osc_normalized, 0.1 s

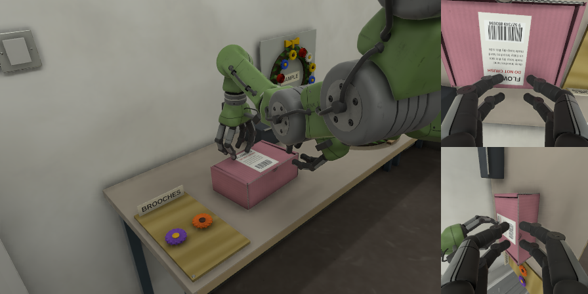R 428 -51 116, 81 4 -59, -59 -3 -81, 15, tips 18 -16 146, 18 16 146, -18 16 147, -18 -16 147. L 599 12 94, 7 0 -100, -5 100 -1, 38, tips 18 28 147, 18 -26 147, -18 -25 146, -18 25 147. Base. Camera -17 548 516, 71 -55 -45, -64 -76 -8

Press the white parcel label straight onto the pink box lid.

[-0.007, -0.148, 0.049, 0.004, 0.003, 0.004, 0.42, 0.000, -0.033, 0.006, 0.000, 0.033, 0.006, 0.000, 0.038, 0.005, 0.000, -0.033, 0.005, -0.002, 0.008, -0.028, 0.000, 0.000, 0.000, 0.45, 0.000, 0.000, 0.000, 0.000, 0.000, 0.000, 0.000, 0.000, 0.000, 0.000, 0.000, 0.000, 0.000, 0.000, 0.000]
